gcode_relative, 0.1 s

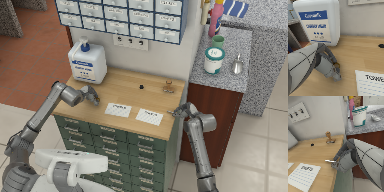R 742 -175 14, 4 76 -64, 100 -6 0, 0, tips 17 40 134, 18 64 135, 7 48 68, -12 46 61. L 726 250 7, 26 -43 -87, -86 -50 0, 12, tips 16 -31 122, 18 -70 124, 7 -48 68, -11 -46 61. Camera -264 -331 1248, 64 21 -74, 29 -96 -2

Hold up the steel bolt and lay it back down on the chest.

T1 G91 G1 X0.2 Y0.0 Z1.8 A0.0 B0.0 C0.0 S0.0
T2 G91 G1 X0.2 Y0.0 Z1.8 A0.0 B0.0 C0.0 S0.0
